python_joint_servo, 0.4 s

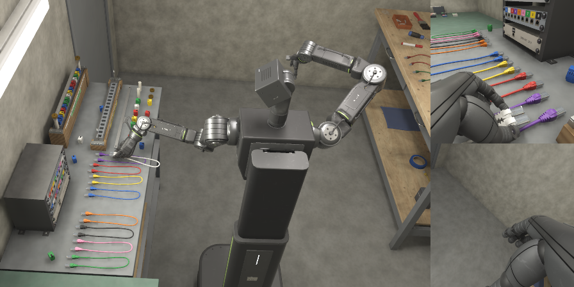R joints 127 44 -112 108 82 -69 65, 545 -160 353, 0 0 -100, 100 0 0, 81, tips 13 -10 103, 18 89 104, 3 90 105, -11 90 102, -24 88 86. L joints 37 0 75 84 -82 -69 121, 275 646 26, 7 64 -77, 99 -11 0, 13, tips 14 -21 104, 14 -54 105, 5 -38 53, -8 -36 47, -18 -35 43. Torso joints 812. Base. Camera -1159 343 1588, 70 -7 -71, -2 -100 8
right.servo_j([2.210, 0.775, -1.961, 1.887, 1.437, -1.199, 1.139])
right.gripper.move(0.081)
right.move_thumb(0.013, -0.010, 0.103)
right.move_index(0.018, 0.089, 0.104)
right.move_middle(0.003, 0.090, 0.105)
right.move_ring(-0.011, 0.090, 0.102)
right.move_little(-0.024, 0.088, 0.086)
left.servo_j([0.638, -0.005, 1.308, 1.465, -1.430, -1.196, 2.112])
left.gripper.move(0.013)
left.move_thumb(0.014, -0.021, 0.104)
left.move_index(0.014, -0.054, 0.105)
left.move_middle(0.005, -0.038, 0.053)
left.move_ring(-0.008, -0.036, 0.047)
left.move_little(-0.018, -0.035, 0.043)
torso.move(0.812)
base.move(0.000, 0.000, 0.000)

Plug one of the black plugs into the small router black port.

right.servo_j([2.210, 0.774, -1.961, 1.886, 1.437, -1.199, 1.139])
left.servo_j([0.622, 0.006, 1.314, 1.422, -1.423, -1.176, 2.141])
left.gripper.move(0.015)
left.move_thumb(0.015, -0.020, 0.104)
left.move_index(0.014, -0.056, 0.105)
left.move_little(-0.018, -0.034, 0.043)
